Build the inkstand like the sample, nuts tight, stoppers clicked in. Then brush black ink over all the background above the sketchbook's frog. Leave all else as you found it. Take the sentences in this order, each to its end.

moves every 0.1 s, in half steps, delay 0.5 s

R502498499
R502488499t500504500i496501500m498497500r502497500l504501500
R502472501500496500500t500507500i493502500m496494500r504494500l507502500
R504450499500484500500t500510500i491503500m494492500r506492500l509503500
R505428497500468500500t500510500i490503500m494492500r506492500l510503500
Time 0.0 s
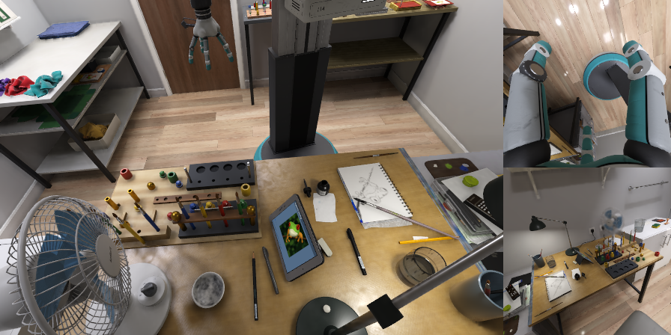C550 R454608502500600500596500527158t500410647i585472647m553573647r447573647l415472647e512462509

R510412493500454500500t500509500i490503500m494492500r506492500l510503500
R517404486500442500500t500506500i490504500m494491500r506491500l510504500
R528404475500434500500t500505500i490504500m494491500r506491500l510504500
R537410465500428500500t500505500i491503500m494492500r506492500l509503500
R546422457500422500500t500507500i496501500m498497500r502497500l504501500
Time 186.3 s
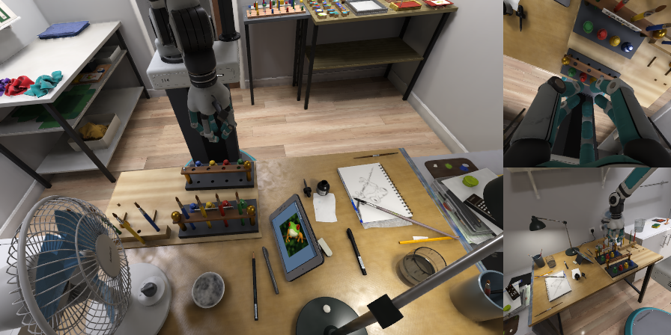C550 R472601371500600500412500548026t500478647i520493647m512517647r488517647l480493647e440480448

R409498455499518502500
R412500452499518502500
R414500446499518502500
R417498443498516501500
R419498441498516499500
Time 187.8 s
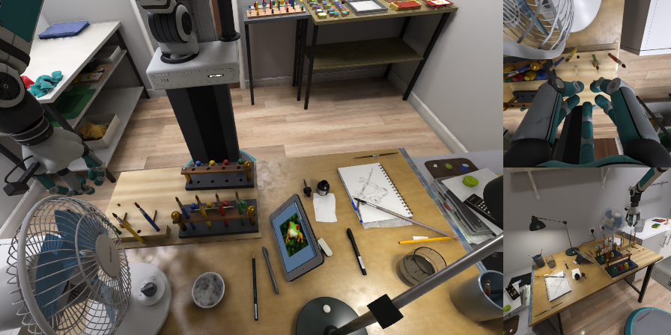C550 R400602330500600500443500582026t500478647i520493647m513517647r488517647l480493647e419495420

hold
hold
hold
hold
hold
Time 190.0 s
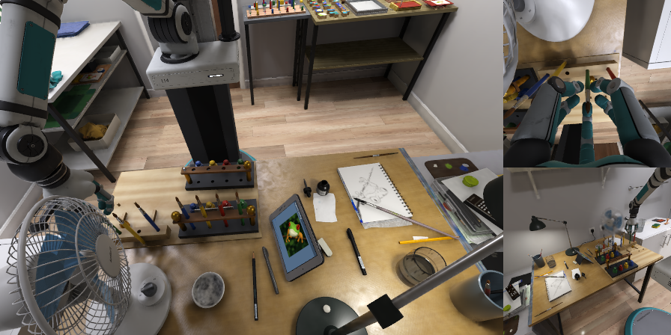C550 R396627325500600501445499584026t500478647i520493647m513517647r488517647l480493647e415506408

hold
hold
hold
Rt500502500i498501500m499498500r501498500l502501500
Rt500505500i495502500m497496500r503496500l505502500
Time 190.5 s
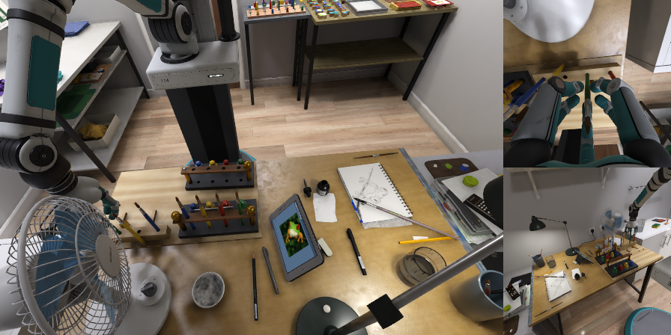C550 R396633325500600501445500584026t500478647i520493647m513517647r488517647l480493647e415509405

Rt500505500m497496500r503495500
Rt500505500i494502500m497496500r503495500l506502500
Rt500505500i494502500m497495500r504495500l506502500
Rt500505500i494502500m497496500r504495500l506502500
Rt500505499i494502499m496495499r504495499l506502499
Rt500505500i493502499m496495499r504494500l506502499
Rt500505500i498500499m496495499r501498499l502500499
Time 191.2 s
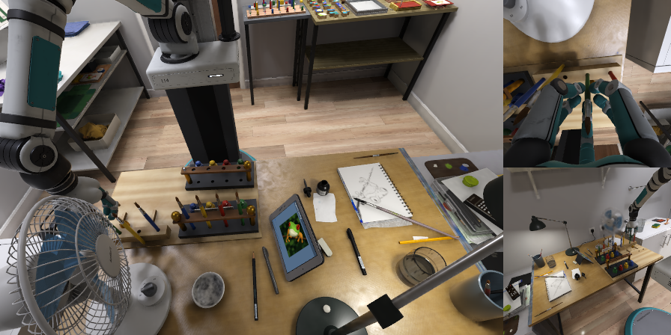C550 R396632325500600500445500584019t500482647i517495647m511515647r490514647l483495647e415509405

Rt500504497i492502495m496494496r505493495l508502495
Rt500511492i481506487m490486488r512484486l519506487
Rt500518487i472509479m484479480r517477478l527509479
Rt500519487i471510478m484478479r518476478l528510478
Rr517477478
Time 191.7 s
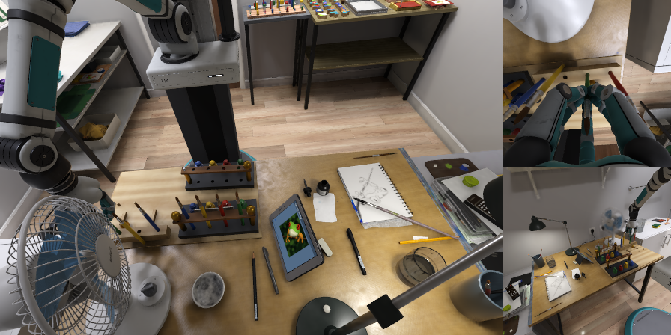C550 R396632325500600500445500584007t500488647i511497648m507510647r493509648l489497648e415509405

Ri472510478l527509479
hold
Rm485479481
R499496502
R499482502
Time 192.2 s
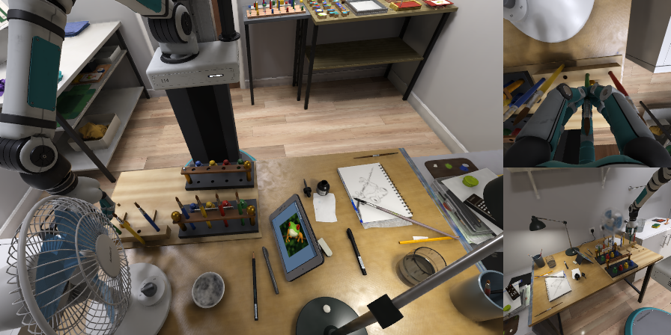C550 R396632325500600501445500584004t500490646i510496647m506508646r494507647l491497647e415509405

R499462502
R501436502
R501416502
R499404502
R503402505500496500500
R518414518500480500500
R536430533500464500500
R555452553500448500500r517477479l528508479
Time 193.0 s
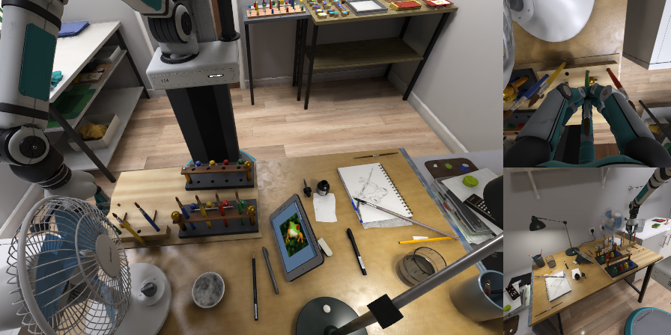C550 R396624325500600500445500584004t500490646i510497647m506508646r494508647l491497647e416506408

R568472568500436500500
R575486572502428501500
R577492572502422501500
R576496568501418498500
R575498563501416498500
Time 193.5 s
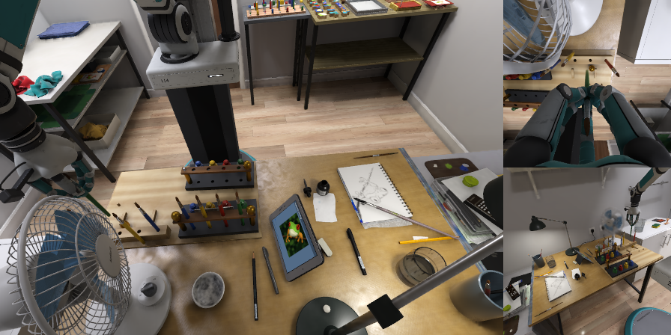C550 R400601329500600500433500575004t500490646i510497647m506508646r494507647l491497647e419495420

R577500558502416499500
R579500552502416501500
R580498548500416500500
R583498545501416498500
R585498539502416499500
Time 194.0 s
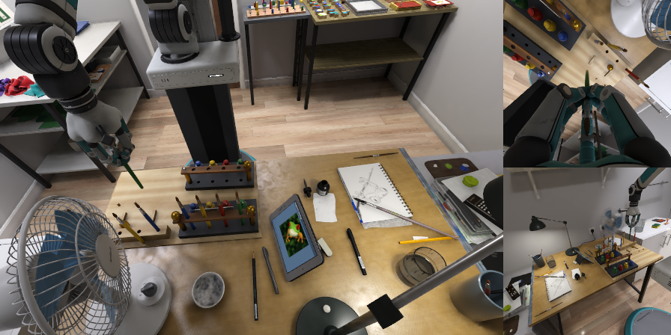C550 R421597348499600499401499513004t500490646i510496647m506508646r494507647l491497647e428484437

R588500536502416499500
R594500534501416498500
R597502532501418498500
R597508530501424498500
R595518525501432498500
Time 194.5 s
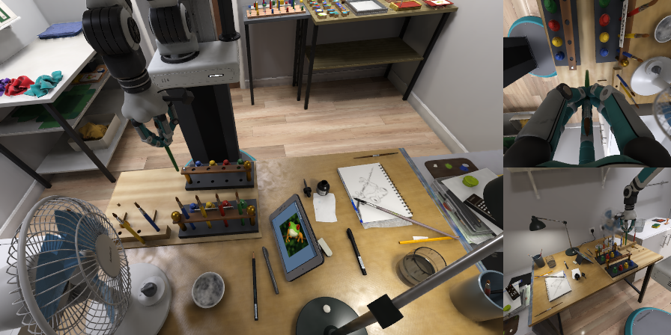C550 R444597362499600499423499437003t500490646i510496647m506508646r494507647l491497647e434480448

R579534521501444498500
R558546517501458498500
R530542511501474498500
R507532504501486498500
R497518503
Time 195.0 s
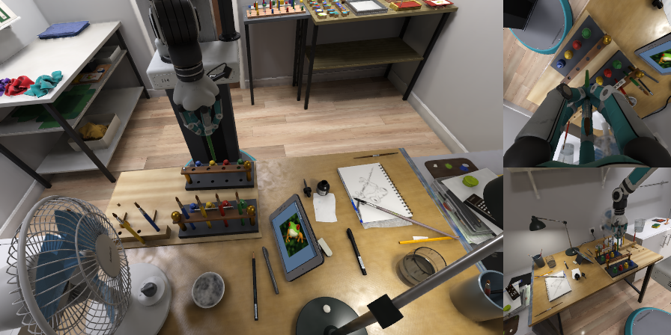C550 R471598371499600500491500400004t500490646i510496647m506508646r494507647l491497647e439480450

R497504503
hold
hold
hold
hold
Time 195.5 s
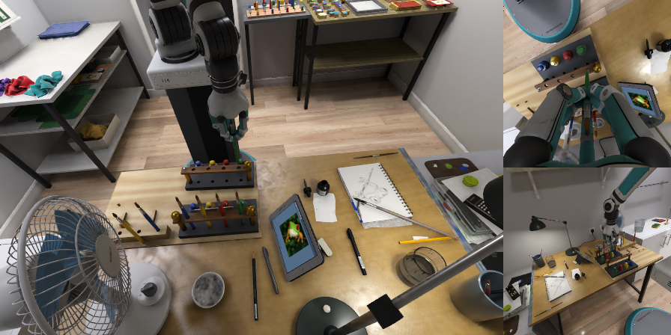C550 R485609374500600500526500404003t500490646i510496647m506508646r495507647l491497647e446482444

R496498501
Rt500519487i472511477m486479481r516477479l527507479
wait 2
R498500501498500501500
R498504501496500501500
R499506502
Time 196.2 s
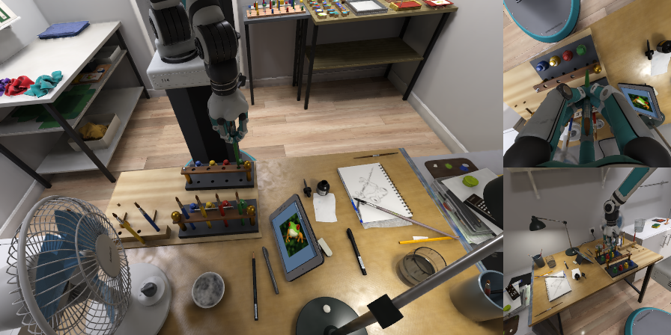C550 R484609374500600500526500404004t500490646i510497647m506508646r494507647l491497647e446483444

R498508501498500499500
R498510499
R498510501
hold
R498500501
hold
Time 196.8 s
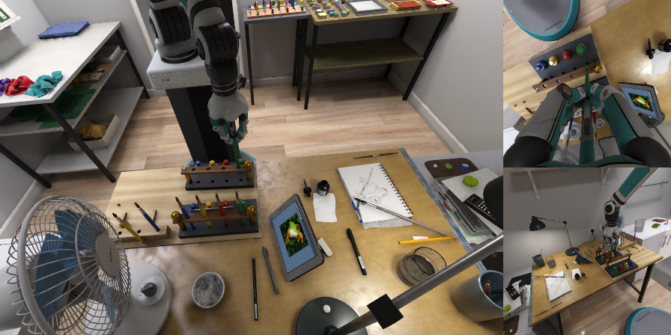C550 R484610374500600498526498404003t500490646i510497647m506508646r494507647l491497647e446483444

hold
hold
R499514504
R499530504
R499542502
R498548501
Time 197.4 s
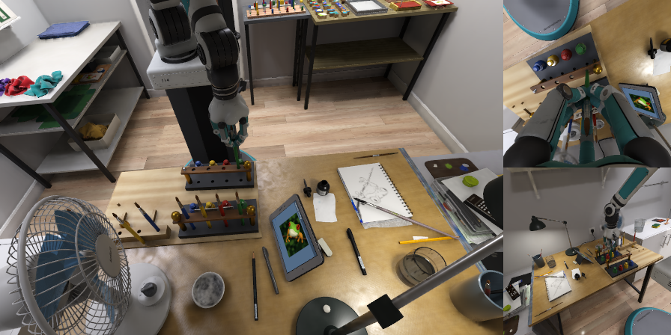C550 R484613374500600498526498404003t500490646i510497647m506508646r494507647l491497647e447483443

R497542503
R499530504
R499516502
hold
hold
